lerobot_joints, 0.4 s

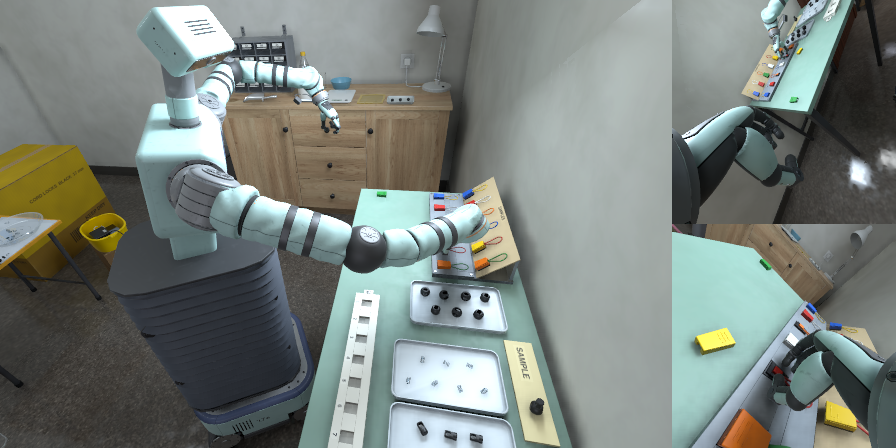R joints 68 44 -55 49 127 -70 -38, 638 -222 18, -6 6 -100, 47 88 3, 7, tips 14 25 90, 15 53 92, 5 36 62. L joints 70 94 -68 96 145 -62 -37, 501 364 162, 0 0 -100, -50 86 0, 16, tips 14 -19 90, 14 -60 92, 5 -36 62. Torso joints 206. Base. Camera 164 -821 688, 21 76 -62, 95 -31 -6
{"right_j1.pos": 67.6, "right_j2.pos": 43.9, "right_j3.pos": -54.6, "right_j4.pos": 48.8, "right_j5.pos": 127.2, "right_j6.pos": -69.8, "right_j7.pos": -38.4, "right_grip.pos": 8, "right_thumb_x.pos": 14.5, "right_thumb_y.pos": 25.4, "right_thumb_z.pos": 90.4, "right_index_x.pos": 14.7, "right_index_y.pos": 53.1, "right_index_z.pos": 91.9, "right_middle_x.pos": 5.3, "right_middle_y.pos": 36.4, "right_middle_z.pos": 61.8, "left_j1.pos": 70.0, "left_j2.pos": 93.8, "left_j3.pos": -67.6, "left_j4.pos": 96.0, "left_j5.pos": 145.0, "left_j6.pos": -61.9, "left_j7.pos": -36.8, "left_grip.pos": 20, "left_thumb_x.pos": 13.7, "left_thumb_y.pos": -19.3, "left_thumb_z.pos": 90.3, "left_index_x.pos": 14.3, "left_index_y.pos": -59.8, "left_index_z.pos": 91.7, "left_middle_x.pos": 5.2, "left_middle_y.pos": -36.5, "left_middle_z.pos": 62.4, "t1.pos": 206.1, "forward.pos": 0.0, "left.pos": 0.0, "turn_left.pos": 0.0}

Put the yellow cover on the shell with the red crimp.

{"right_j1.pos": 69.3, "right_j2.pos": 51.1, "right_j3.pos": -59.5, "right_j4.pos": 60.8, "right_j5.pos": 123.2, "right_j6.pos": -61.7, "right_j7.pos": -24.8, "right_grip.pos": 21, "right_thumb_x.pos": 13.9, "right_thumb_y.pos": 18.6, "right_thumb_z.pos": 90.4, "right_index_x.pos": 13.7, "right_index_y.pos": 60.1, "right_index_z.pos": 91.8, "right_middle_x.pos": 5.3, "right_middle_y.pos": 36.5, "right_middle_z.pos": 61.2, "left_j1.pos": 70.0, "left_j2.pos": 93.9, "left_j3.pos": -67.6, "left_j4.pos": 96.1, "left_j5.pos": 145.0, "left_j6.pos": -61.9, "left_j7.pos": -36.8, "left_grip.pos": 21, "left_thumb_x.pos": 14.4, "left_thumb_y.pos": -19.1, "left_thumb_z.pos": 91.0, "left_index_x.pos": 14.3, "left_index_y.pos": -59.8, "left_index_z.pos": 91.8, "left_middle_x.pos": 5.2, "left_middle_y.pos": -37.1, "left_middle_z.pos": 62.6, "t1.pos": 206.0, "forward.pos": 0.0, "left.pos": -0.1, "turn_left.pos": 0.0}
